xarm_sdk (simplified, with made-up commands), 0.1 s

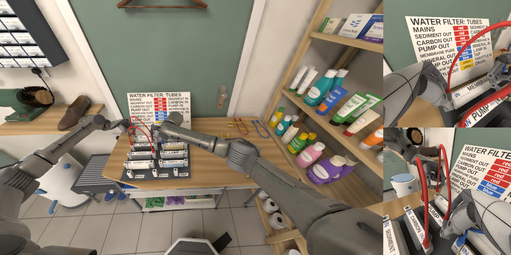R 630 270 950, -28 35 -89, 80 60 -2, 1, tips 18 38 122, 19 61 124, 7 49 66, -11 47 60. L 683 410 950, -5 -57 -82, -100 7 1, 1, tips 18 -38 122, 19 -62 123, 7 -48 68, -11 -47 60. Base. Head 3 43. Camera 138 9 1534, 73 4 -69, 6 -100 0
right.set_servo_cartesian([630.5, 270.4, 950.2, -178.9, -26.6, 126.1])
right.set_gripper_position(11)
right.move_thumb(17.6, 37.7, 122.0)
right.move_index(18.9, 61.5, 123.7)
right.move_middle(7.3, 49.0, 66.5)
right.move_ring(-11.1, 47.0, 60.2)
left.set_servo_cartesian([683.1, 409.5, 949.6, 179.2, -34.6, -93.8])
left.set_gripper_position(8)
left.move_thumb(17.6, -37.7, 122.0)
left.move_index(19.1, -61.6, 123.4)
left.move_middle(6.8, -48.3, 67.8)
left.move_ring(-11.1, -46.5, 59.9)
base.move(0.0, 0.0, 0.0)
head.move(3.5, 43.2)

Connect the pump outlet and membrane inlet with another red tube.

right.set_servo_cartesian([631.8, 267.8, 948.2, -178.8, -27.1, 126.0])
right.set_gripper_position(0)
right.move_thumb(20.6, 64.6, 108.9)
right.move_index(24.9, 35.5, 106.6)
right.move_middle(7.2, 48.0, 68.1)
left.set_servo_cartesian([683.6, 406.8, 950.2, 179.2, -34.7, -93.8])
left.set_gripper_position(2)
left.move_thumb(19.6, -63.7, 109.0)
left.move_index(24.3, -37.2, 107.4)
left.move_middle(6.8, -47.8, 68.3)
left.move_ring(-11.1, -46.0, 60.1)
